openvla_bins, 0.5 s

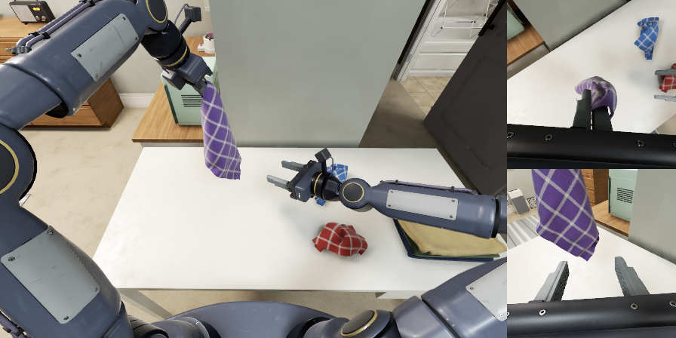R 72 8 663, -72 -23 66, 65 -57 50, 60. L -118 -186 572, 30 30 90, 77 48 -42, 2. Base. Head 0 49. Camera 1578, 0 -66 -75

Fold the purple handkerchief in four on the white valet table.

128 128 128 128 128 128 140 128 128 128 128 128 128 0 128 128 128 128 128
